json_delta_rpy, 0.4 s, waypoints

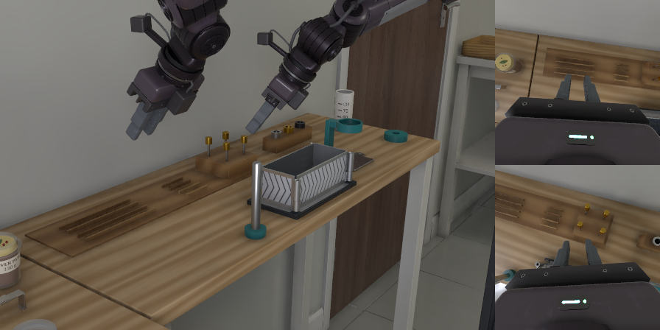R 442 1 123, 53 21 -82, 37 -93 0, 30. L 444 307 184, 57 3 -82, 5 -100 0, 24. Base. Camera -309 1037 503, 56 -75 -34, -80 -60 2

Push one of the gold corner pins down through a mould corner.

{"right": {"position": {"x": 54.4, "y": -43.1, "z": -15.5}, "rotation": {"roll": 0.2, "pitch": 0.2, "yaw": 10.5}}, "left": {"position": {"x": 0.0, "y": 0.0, "z": -0.2}}, "base": {"forward": -0.1, "left": 0.1, "turn_left": 0.0}}
